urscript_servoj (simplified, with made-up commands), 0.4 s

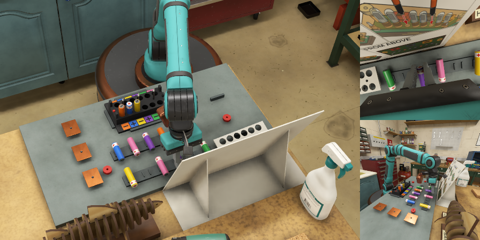R joints 12 18 81 3 72 157, 859 -159 57, 14 3 -99, 18 -98 0, 17. Base. Camera 1774 -478 1411, -61 20 -77, 26 96 5
servoj([0.2112, 0.3219, 1.4148, 0.0579, 1.2651, 2.7360])
rq_move(214)
set_base([0.000, 0.000, 0.0000])

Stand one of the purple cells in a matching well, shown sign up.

servoj([0.2761, 0.0928, 1.6360, 0.2616, 1.1416, 2.4132])
rq_move(221)
